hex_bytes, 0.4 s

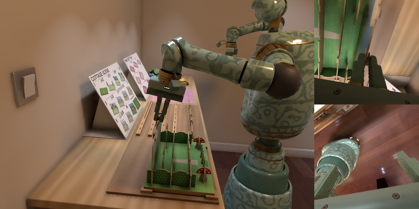R 486 229 1525, 1 100 0, 39 0 92, 110. L 16 273 676, -19 98 2, -98 -19 9, 9. Base. Camera 461, 1 32 95, 100 -3 0

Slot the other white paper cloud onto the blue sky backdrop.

8008008008008008000007F67FF89E9A9815805FF9800800800
